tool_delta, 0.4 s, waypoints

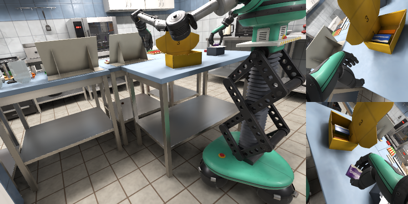R 475 132 1309, 1 100 1, -93 1 36, 37, tips 16 18 124, 21 71 125, 4 71 125, -13 70 122, -28 67 109. L -36 103 1135, 0 100 0, -28 0 -96, 56, tips 15 -11 125, 21 -82 125, 4 -82 125, -13 -83 122, -28 -85 109. Base. Camera 1117, -4 40 91, 100 9 0

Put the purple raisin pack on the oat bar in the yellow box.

R578599489499500459485t498512498i500493498m500497499r500498499l500500500 L500500501500500500501t500500500i500500500m500500500r500500500l500500500 B500500500
